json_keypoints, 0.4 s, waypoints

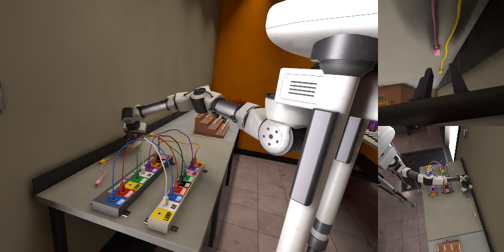R 1000 43 63, 51 -51 -69, 71 71 0, 32. Base. Camera 21 561 449, 71 -65 -27, -66 -75 8
{"arm": {"points": [938.9, 104.3, 146.5, 981.7, 24.6, 63.5, 1018.4, 61.4, 63.4]}, "base": [0.0, 0.0, 0.000]}

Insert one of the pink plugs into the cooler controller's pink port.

{"arm": {"points": [945.6, 103.6, 93.8, 976.2, 13.1, 15.9, 1022.0, 46.8, 15.5]}, "base": [-0.1, 0.0, 0.000]}
